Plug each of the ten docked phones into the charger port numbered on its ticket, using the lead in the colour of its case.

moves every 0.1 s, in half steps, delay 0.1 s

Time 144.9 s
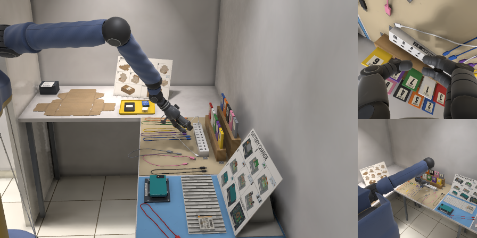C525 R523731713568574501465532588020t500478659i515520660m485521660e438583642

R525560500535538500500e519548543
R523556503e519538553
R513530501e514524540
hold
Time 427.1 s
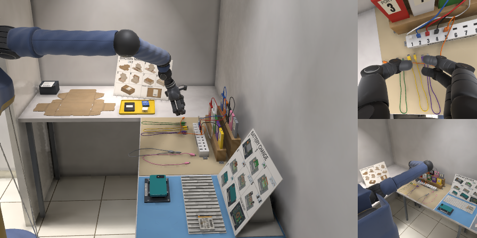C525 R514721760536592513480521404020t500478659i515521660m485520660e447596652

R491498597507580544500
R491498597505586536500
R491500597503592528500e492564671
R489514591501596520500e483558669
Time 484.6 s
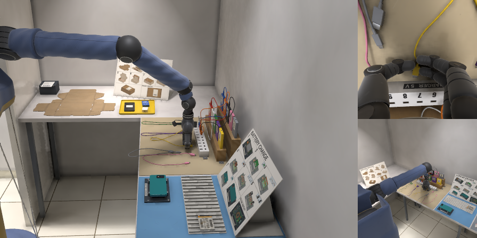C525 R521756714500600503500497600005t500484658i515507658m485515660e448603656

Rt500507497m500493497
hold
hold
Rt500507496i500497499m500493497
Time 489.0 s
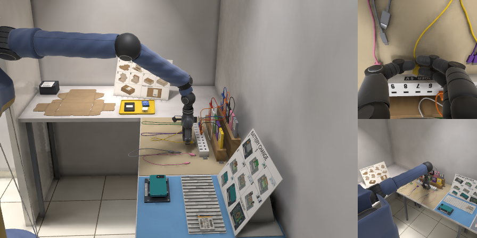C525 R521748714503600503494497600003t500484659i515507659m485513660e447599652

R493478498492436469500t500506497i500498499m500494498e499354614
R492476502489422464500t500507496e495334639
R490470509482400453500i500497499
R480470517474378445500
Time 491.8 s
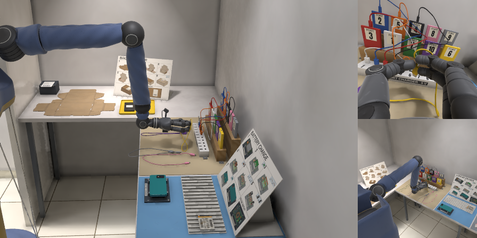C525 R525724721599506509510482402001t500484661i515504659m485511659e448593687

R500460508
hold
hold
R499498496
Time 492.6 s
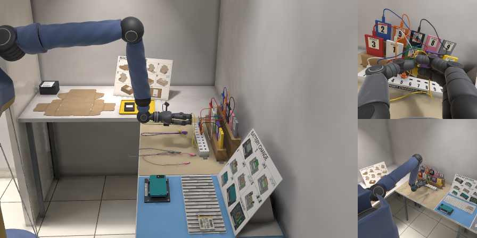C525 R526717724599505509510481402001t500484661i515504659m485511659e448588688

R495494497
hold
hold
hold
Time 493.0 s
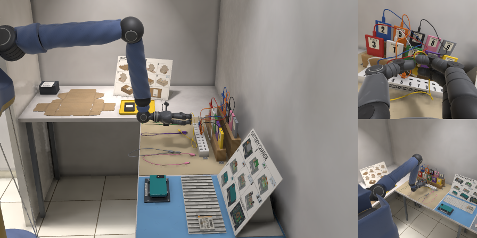C525 R526716724599505509510481402001t500484661i515504659m485511659e448588687

hold
hold
hold
hold
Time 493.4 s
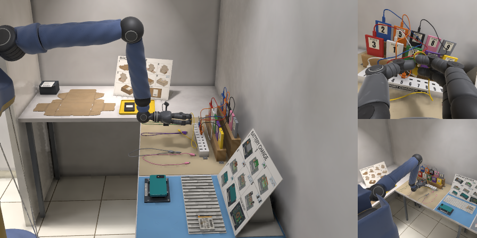C525 R526716724599505509510481402001t500484661i515504659m485511659e448588687

hold
hold
R499496496
R501498494
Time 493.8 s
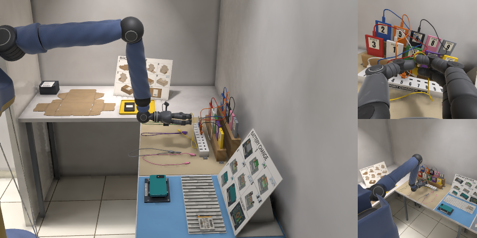C525 R526716724599505509510481402001t500484661i515504659m485511659e448588687

R502500491500502500500
R504500491e502508491
R507502488
R507502486502502500500
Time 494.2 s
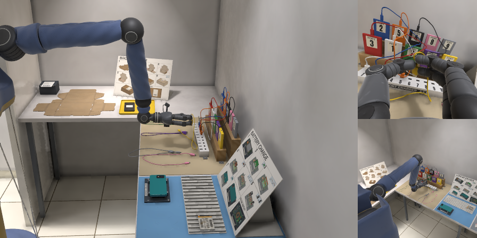C525 R527718722600505508509481402001t500484661i515504659m485511659e448589686

R507502486e502512493
R507504488e502510491
R507506486500500500500
R509506486
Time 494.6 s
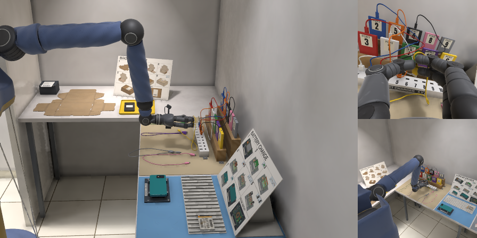C525 R529720720600505507508481402001t500484661i515504659m485511659e448590683

R509506487e503518495
R508504490e503518485
R507504488e502518491
R508504490e501518498
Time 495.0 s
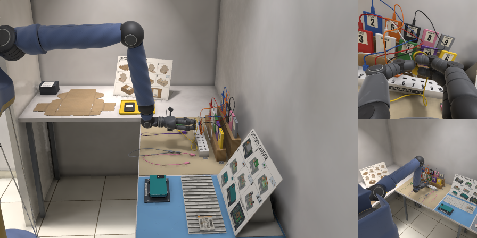C525 R532722718600505506507481402001t500484661i515504659m485511659e448592681

R506504492500498500500e501520498
R507504494500496500500e502524491
R507502494e503524485
R507502494500496500500e501528487
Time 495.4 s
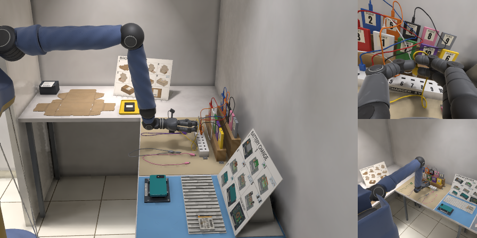C525 R534724717600505507508481402001t500484661i515504659m485511659e449595680

R505502497500494500500e503530485
R505500497e502530481
R506498499500494500500e500534475
R504498499500494498500e501542471
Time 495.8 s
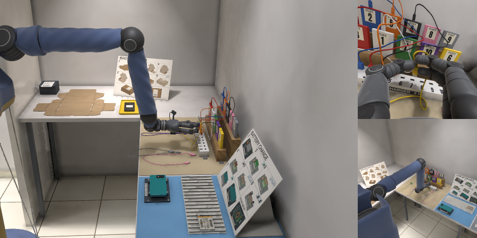C525 R536726716599506510511481402001t500484661i515504659m485511659e449598677

R502496500501494498500e500544467
R502496500502494500500e500534467
R502496501500494500500e498530467
R500496502500494498500m500493498e498534476
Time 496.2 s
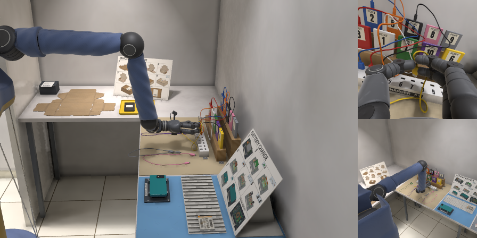C525 R537726717599506513514481403001t500484661i515504659m485511659e449603672

R500496500t500507496i500499500m500495499e499530478
R500496500500496498500i500501500e497526480
R499494502502494500500i500500499e500520484
R498494500502494500500i500499499e501518485
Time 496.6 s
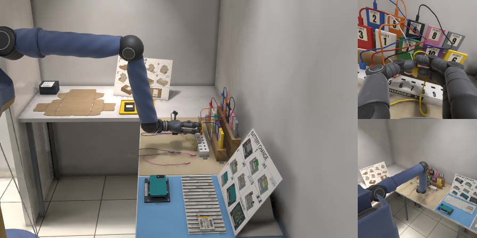C525 R538726717598506516517481403001t500484661i515504659m485511660e449606668

R501490504500494498500e497516488
R499494504500494498500
R499492502500494500500
R497490503502494500500e498508490
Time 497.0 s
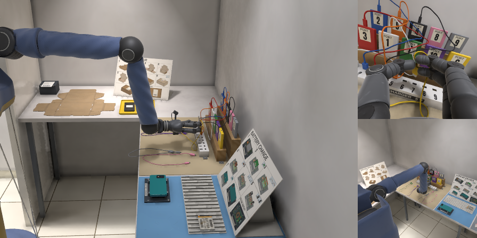C525 R538725718598505521521481404001t500484661i515505659m485511660e449607667

R497488505502492500500e500512484
R497488505500492498500
R497488503500492498500
R497486503500494500500
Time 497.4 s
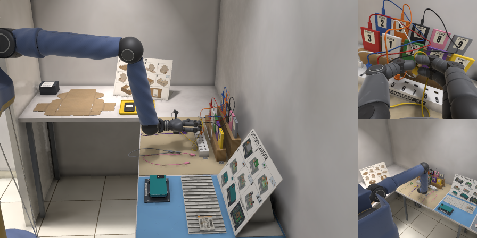C525 R538724720597505525526481405001t500484661i515505659m485511660e449606666

R497486503500494500500
R495486503500494500500
R494486501500494500500
R494484501500494498500e499506486
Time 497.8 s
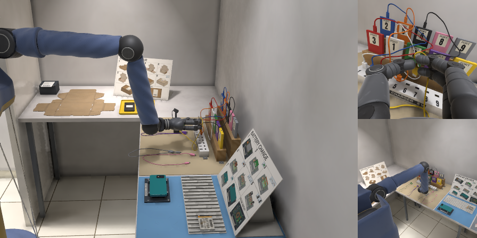C525 R538722721595506530530481407001t500484661i515505659m485511660e449604666

R495486503500494498500
R495488505502494500500
R494488501
R496488501500498500500
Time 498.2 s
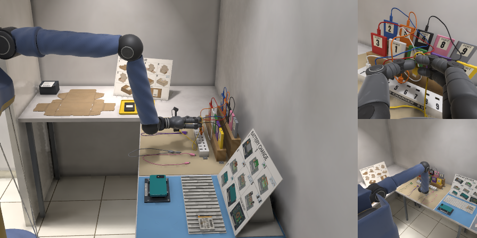C525 R538720722594506534534481408001t500484661i515505659m485511660e449603664

R496490501500498500500
R496492499
R496494499500498498500
hold
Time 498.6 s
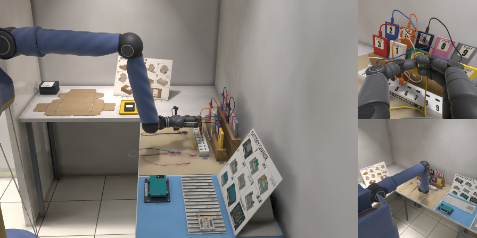C525 R537718722594506535535481408001t500484661i515505659m485511660e449602664

hold
hold
hold
hold
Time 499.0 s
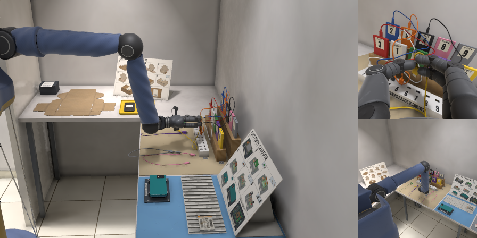C525 R538718722593505535536481409001t500484661i515504659m485511660e449602664

R496498499
hold
hold
hold
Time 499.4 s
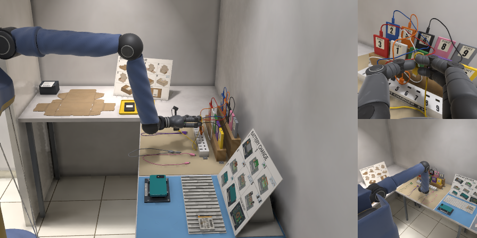C525 R537718723593505535536481409001t500484661i515504659m485511660e449602664

R499516502
R502536508
R512548507502500501500t500507495
R521548503
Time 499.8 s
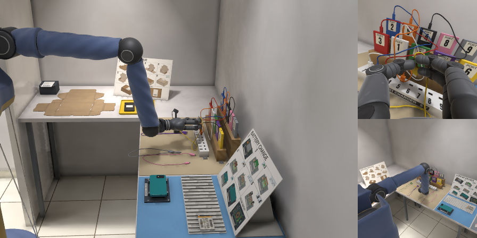C525 R538724724593505535536481409001t500484661i515504659m485511660e449607664

R523542501500500500500m500494498
R516530500t500509494i500498499
R506514499m500493498
Rt500510494i500497499
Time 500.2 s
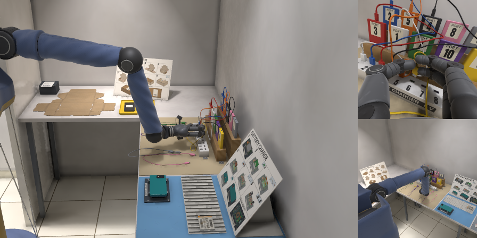C525 R543733725593505535536482408001t500484661i515504659m485511660e448618664

hold
hold
Rm500492497
hold
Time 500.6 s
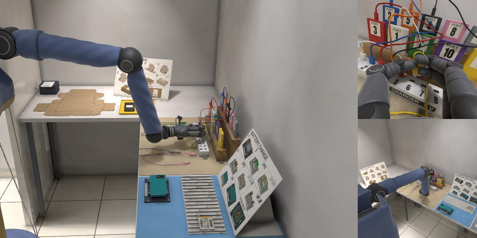C525 R543733724593505535536482408000t500485662i515503659m485511660e448618664

R498496499
hold
hold
hold
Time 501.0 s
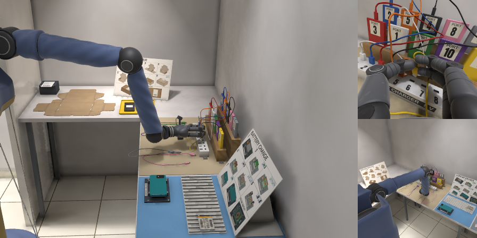C525 R543733724593506535536482408000t500485662i515503659m485511660e448618664

hold
hold
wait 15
R498498499501488504500
R497498497504476507500
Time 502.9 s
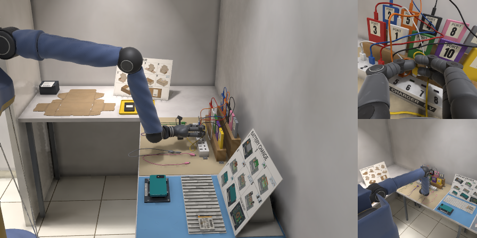C525 R543733724593506535536482408000t500485662i515503659m485511660e448618664

R497498495504472507500
R497498495504472507500t500511493i500497498m500491497
R497498497504472507500t500511492
R499500496504474507500
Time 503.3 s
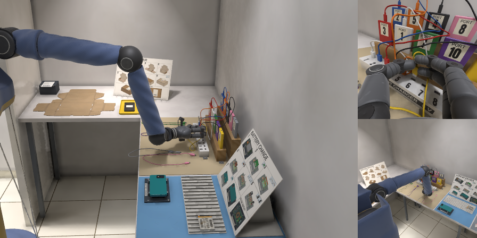C525 R543734725586509550551486415000t500485662i515503659m485511660e448616663

R497498497503484503500
R498496499
hold
hold
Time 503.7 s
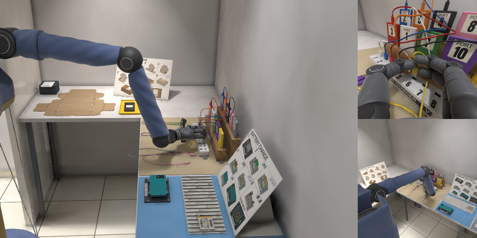C525 R543735725577511562563490423000t500485662i515503659m485511660e448617662

hold
hold
R497498497500498500500
R497502495500496500500
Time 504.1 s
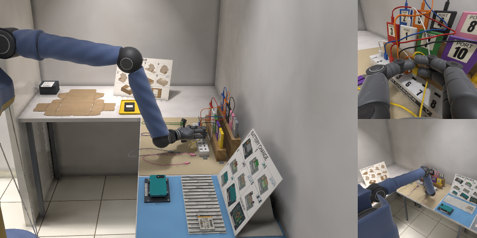C525 R543735725577511562563490423000t500485662i515502659m485511660e448617662

R497504495500494502500
R497504497
R497504497
R496506499
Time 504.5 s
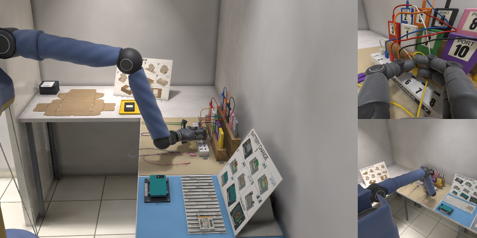C525 R543736724575512565566490425000t500485662i515502659m485511660e448618662

R498504500
R498504499
R495506497
R495508497
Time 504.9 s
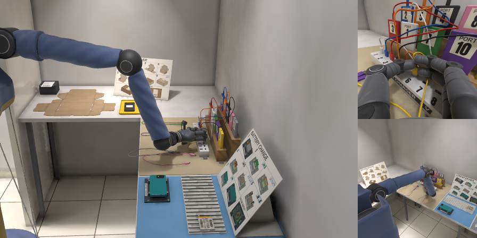C525 R543737724575512565566490425000t500485662i515502658m485511660e448620662

R495512497
R497514497
R495514497
R495516497
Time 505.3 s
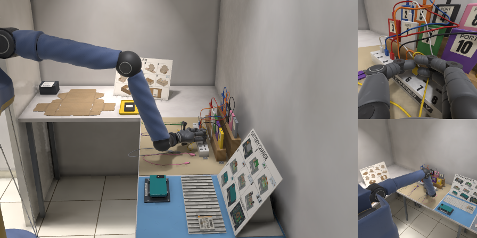C525 R543738724575511565566490425000t500485662i515502658m485511660e447622661

R495514497
R495516497
R495520497
R498496499
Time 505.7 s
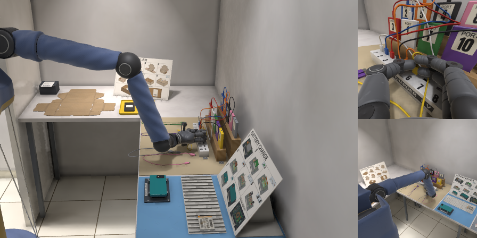C525 R543740724575511565566491425000t500485662i515502658m485511660e447624661

hold
hold
R495496497
hold
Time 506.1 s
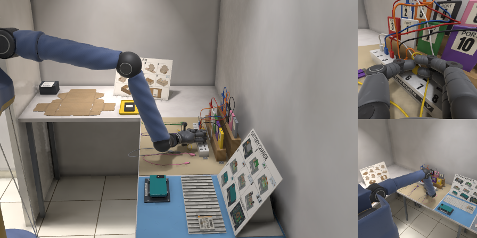C525 R543740724575512565566491425000t500484662i515502658m485511660e447622661

hold
hold
hold
hold
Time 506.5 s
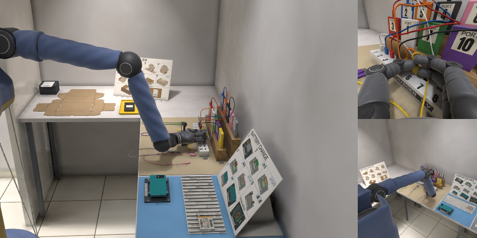C525 R543740724575512565566491425000t500484662i515502658m485512660e447622661

hold
hold
hold
hold
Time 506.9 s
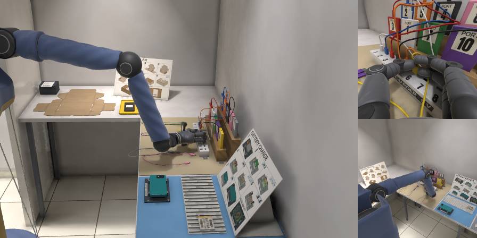C525 R543740724575512565566490425000t500484662i515502658m485512660e447622661

hold
hold
hold
hold
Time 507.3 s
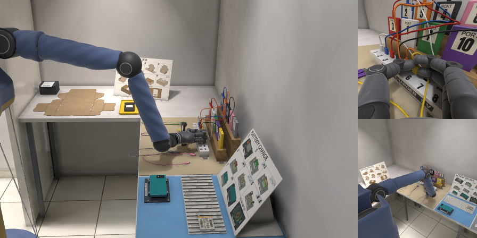C525 R543740724575512565566490425000t500484662i515502658m485512660e447622661

hold
hold
hold
hold
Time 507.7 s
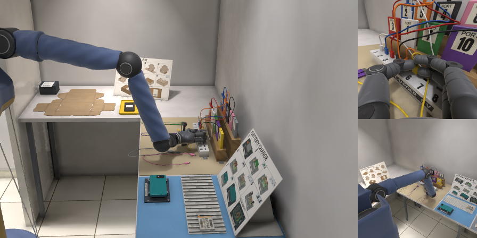C525 R543740724575512565566490425000t500484662i515502658m485512660e447622661

hold
hold
Rt500512492
Rt500509493i500501499m500493497
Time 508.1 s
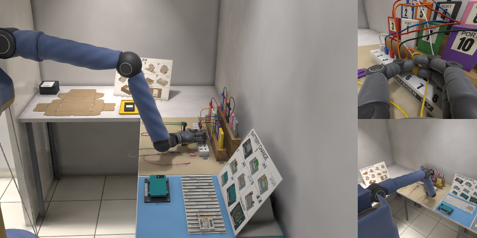C525 R543740724575512565566490425000t500484662i515502658m485512660e447622661

R495496497t500502496i500509501m500501499
Rt500495497i500517502m500507500
Rt500493498i500517503m500509500
Rt500494498i500512501m500508500
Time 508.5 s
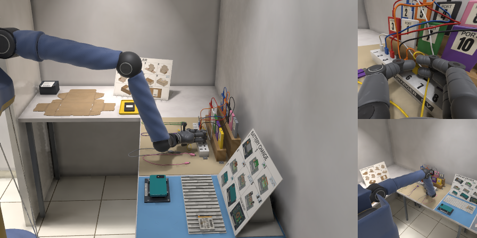C525 R543740724575512565566490425006t500483660i515509659m485513660e447622661

Ri500505500m500504500
Rt500499500
hold
Rt500501500
hold
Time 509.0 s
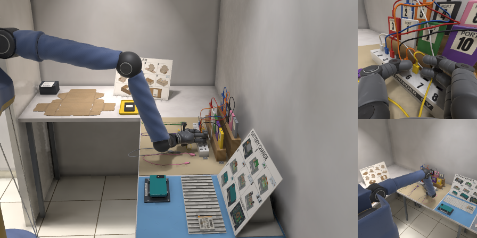C525 R543740724575512565566490425021t500477659i515521660m485520660e447622661

hold
hold
R490494492
R479492482
R464488472
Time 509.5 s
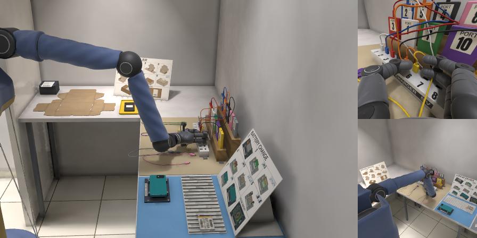C525 R541740723575512565566491425020t500478658i515521660m485520660e447622661

R452484464
R456478470494500508500
R465474482485500522500
R473466490479500532500
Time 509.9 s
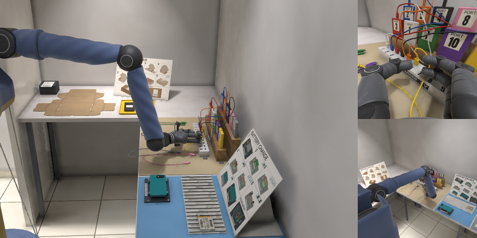C525 R533737716575518564566491425020t500478658i515521660m485521660e448615662

R473466492476500535500
R473468492474500535500e489368523
R476466495475504541500e480364521
R478460501475508549500e473362525
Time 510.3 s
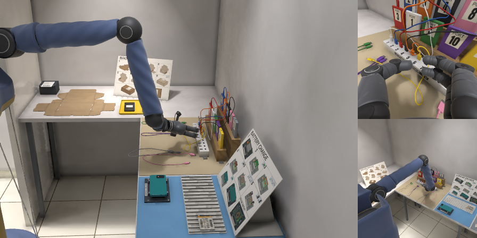C525 R527731714568546557567494426020t500478658i515521660m485521660e447585667

R478458503474512554500
R479458505474514554500
R480462519475522560500
R481464533477536565500
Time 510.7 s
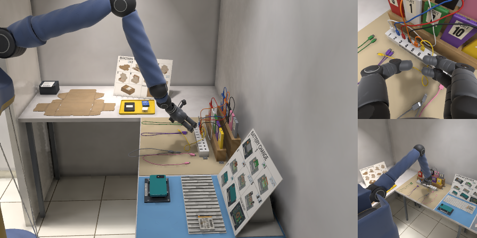C525 R523725715549577541560504420020t500478658i515521660m485521660e441557673

R484468545477550567500
R487478557479568565500
R491486566482584560500
R490490570485598547500e527574537
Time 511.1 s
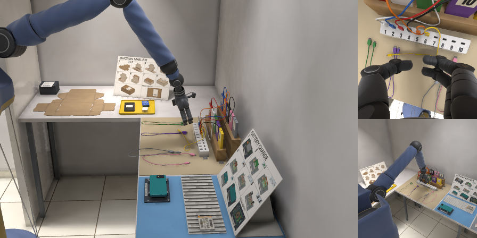C525 R519721725519597515517511402020t500478658i515521660m485521660e437548680

R490490570488608534500e529582534
R487488573493612522500
R485486574495604512500
R483486576495566505500
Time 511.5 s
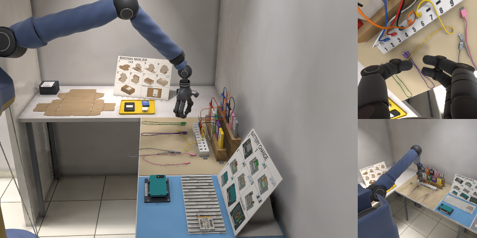C525 R516720741501600501440502420020t500478658i515521660m485521660e442561684

R483486572499526502500
R489490546
hold
R498494499
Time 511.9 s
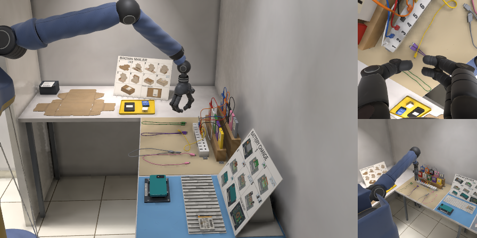C525 R514718753500600499425499434020t500478658i515521660m485521660e443568689

hold
hold
R496496499
hold
